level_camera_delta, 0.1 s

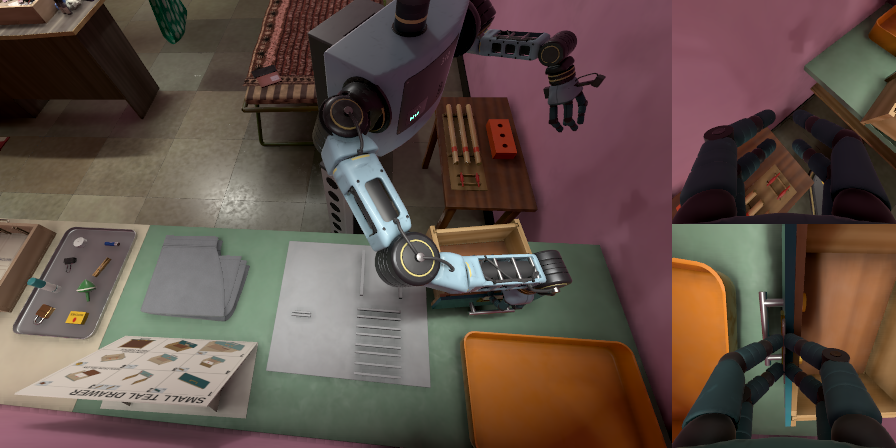R 385 820 211, 0 100 4, -6 -4 100, 0, tips 18 -7 131, 19 6 131, -19 7 131, -19 -7 131. L 654 687 684, 44 76 -47, -72 0 -69, 17, tips 19 17 131, 19 -17 131, -19 -17 131, -19 17 131. Base. Camera 947, -5 88 47, 100 6 0

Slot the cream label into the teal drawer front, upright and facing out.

R500500500500500500500t500498500i500502500m500502500r500498500 L500500500500500500499t500501499i500500500m500500500r500501500 B500500500
